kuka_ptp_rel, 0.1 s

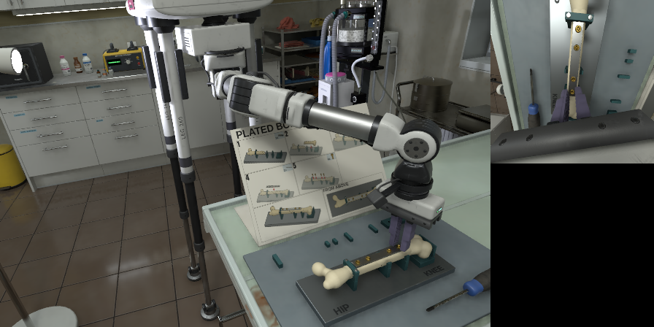R joints 18 98 -107 54 -74 82 109, 909 82 90, 0 -1 -100, -97 -23 0, 13. Torso joints 672. Base. Camera 1256 -398 552, -82 35 -45, 43 90 -7

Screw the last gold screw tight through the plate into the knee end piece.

PTP_REL {A1 0.02, A2 -0.37, A3 0.67, A4 -0.24, A5 -0.50, A6 0.42, A7 -11.58}
